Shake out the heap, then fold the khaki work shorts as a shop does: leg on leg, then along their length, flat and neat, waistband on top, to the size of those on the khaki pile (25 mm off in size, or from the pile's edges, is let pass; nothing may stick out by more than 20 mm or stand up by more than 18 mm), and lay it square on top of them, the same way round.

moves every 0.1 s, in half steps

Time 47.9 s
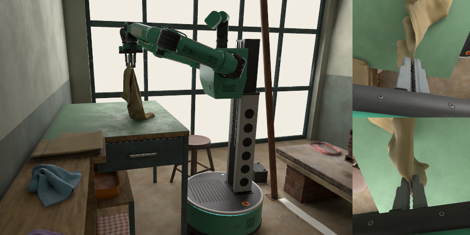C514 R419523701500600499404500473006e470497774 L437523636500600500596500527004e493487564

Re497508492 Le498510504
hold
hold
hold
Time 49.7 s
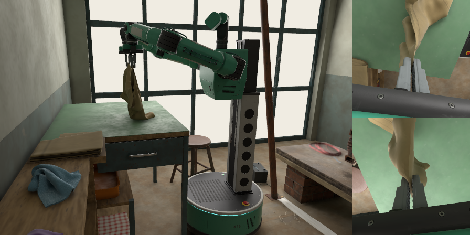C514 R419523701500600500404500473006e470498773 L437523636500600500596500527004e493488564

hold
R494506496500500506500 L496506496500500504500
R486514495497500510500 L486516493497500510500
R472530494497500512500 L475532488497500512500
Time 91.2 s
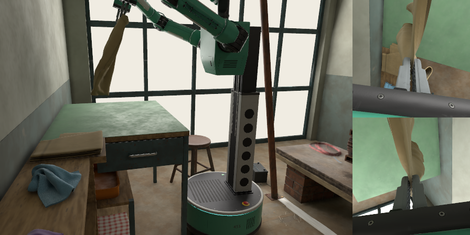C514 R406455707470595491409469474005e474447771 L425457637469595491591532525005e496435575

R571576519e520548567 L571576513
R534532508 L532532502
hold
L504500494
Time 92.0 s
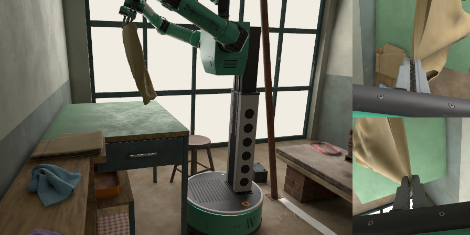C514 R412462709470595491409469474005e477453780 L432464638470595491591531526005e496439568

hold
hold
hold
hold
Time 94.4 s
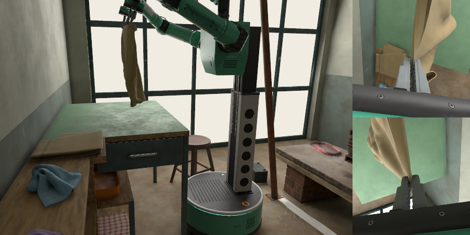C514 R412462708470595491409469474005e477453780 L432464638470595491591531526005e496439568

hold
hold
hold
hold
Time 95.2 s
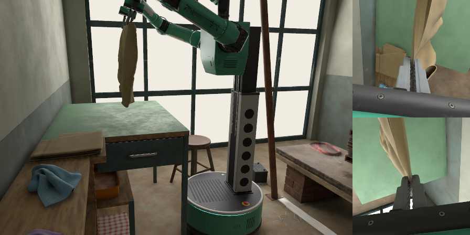C514 R412462708470595491409469474005e477453780 L431464638470595491591531526005e496439568

hold
hold
hold
hold
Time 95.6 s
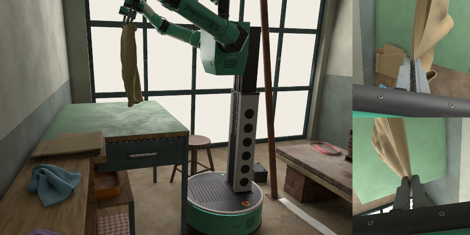C514 R412462708470595491409469474005e477453780 L431464638470595491591531526005e496439568

hold
hold
hold
hold
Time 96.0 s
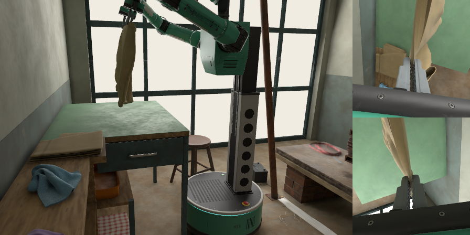C514 R412462708470595491409469474005e477453780 L431464638470595491591531526005e496439568

hold
hold
hold
hold
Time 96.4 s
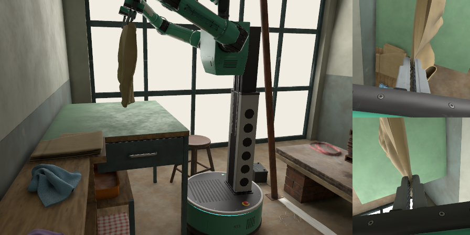C514 R412462708470595491409469474005e477453780 L431464638470595491591531526005e496439568

hold
hold
hold
hold
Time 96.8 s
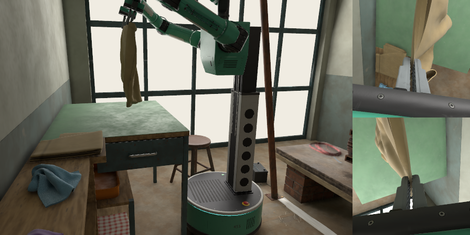C514 R412462708470595491409469474005e477453780 L431464638470595491591531526005e496439568

hold
hold
hold
hold
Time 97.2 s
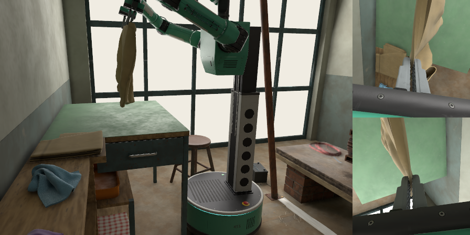C514 R412462708470595491409469474005e477453780 L431464638470595491591531526005e496439568

hold
hold
hold
hold
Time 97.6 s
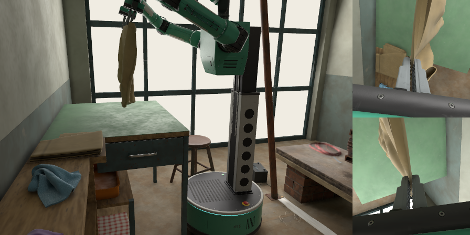C514 R412462708470595491409469474005e477453780 L431464638470595491591531526005e496439568

hold
hold
hold
hold
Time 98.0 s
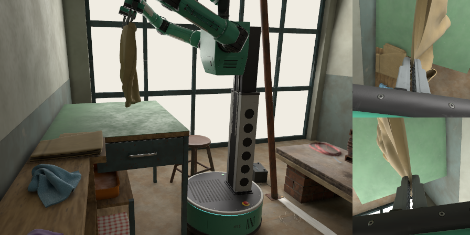C514 R412462708470595491409469474005e477453780 L431464638470595491591531526005e496439568

hold
hold
hold
hold
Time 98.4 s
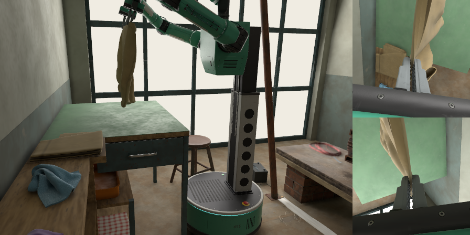C514 R412462708470595491409469474005e477453780 L431464638470595491591531526005e496439568

hold
hold
hold
hold
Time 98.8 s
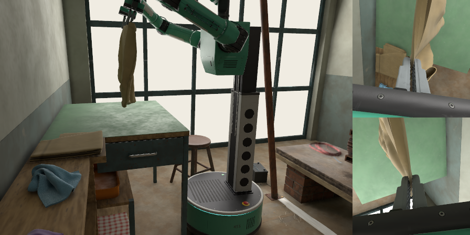C514 R412462708470595491409469474005e477453780 L431464638470595491591531526005e496439568

hold
hold
hold
hold
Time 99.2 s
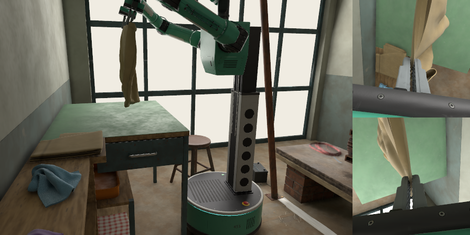C514 R412462708470595491409469474005e477453780 L431464638470595491591531526005e496439568

hold
hold
hold
hold
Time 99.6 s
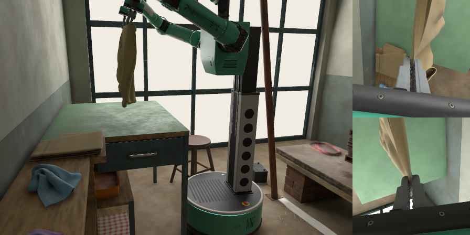C514 R412462708470595491409469474005e477453780 L431464638470595491591531526005e496439568

hold
hold
hold
R494496498500500506500 L494498494498500506500
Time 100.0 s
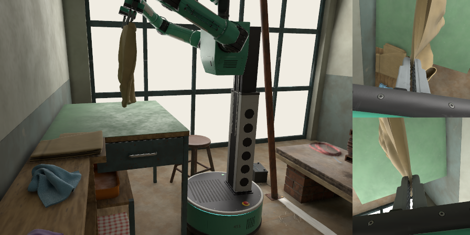C514 R412462708470595491409469474005e477453780 L431464638470595491591532526005e496439568

R482496495499500510500 L485498491495500510500
R466498492497500512500 L469498486495500512500
R453500487497500514500 L455498481495500512500
R439500484497502514500 L439500478497500512500
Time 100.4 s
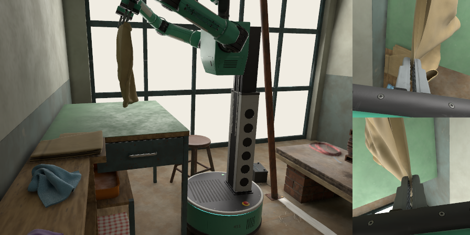C514 R403462706462592488412460475005e476454779 L423464636462592489589540524005e496440569

R429500479499502512500 L429500475497500514500
R419500477499500514500e475498454 L420502473495500514500
R413500476499500514500e475498450 L414502470495500514500
R409500476497500514500e474500444 L412502470495498514500
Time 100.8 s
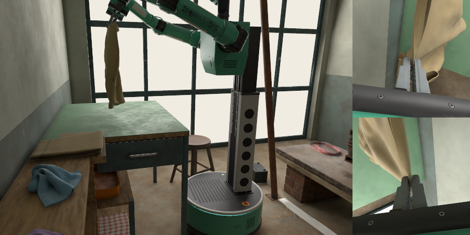C514 R386463701455588487415453476005e471454770 L405464631454588487585548523005e493442573

R407502476497500514500 L410502470495498514500
R409504476497502516500 L410504470497500514500
R411504476499502516500 L412504468497500514500
R417502479499500516500 L418506471495500514500
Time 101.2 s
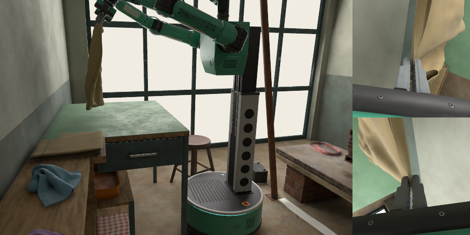C514 R366464696447583485420445477005e465455758 L386466626447583485580556522005e489445581

R425504481497500514500 L426506473495500514500
R435504484497502514500 L435506476495500514500
R447506486499502516500 L447506478495498514500
R463506490499500516500 L465508484495498514500
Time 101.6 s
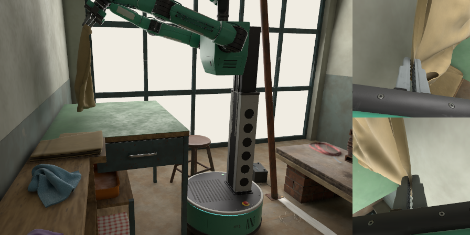C514 R353467692440578483425437478005e462457747 L372468622440578483575563521005e486448589

R478510495497500514500 L479510489495500514500
R494518500e496512502 L495520492498500506500
R506534502500502500500 L508532495
R514550505502500494500 L516548499500500496500
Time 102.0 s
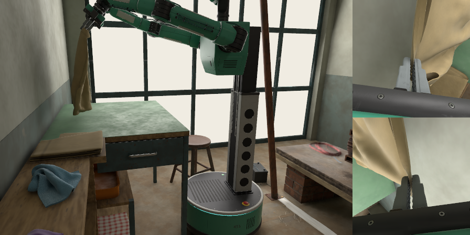C514 R351472692438576482427435479005e461459748 L371473622437576482573565520005e486451587

R520564505502500494500 L520562499502498494500
R524568508502500494500 L524570500502498494500
R528568508502500494500 L528568502500500494500
R532564508503502492500 L532564502501500490500
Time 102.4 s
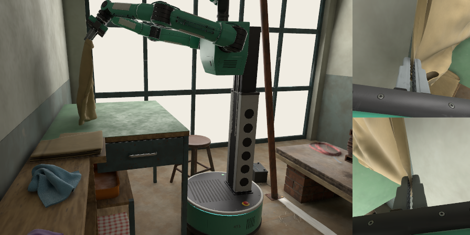C514 R355487693441579483424439478005e462466755 L375488623441579483576562521005e485457581

R535562510503502488500e501522516 L538560503503500488500
R541562513505500486500e503518518 L544562505505500486500
R547562513505500486500 L548562507503498486500
R553562516505500486500 L554562508503498486500
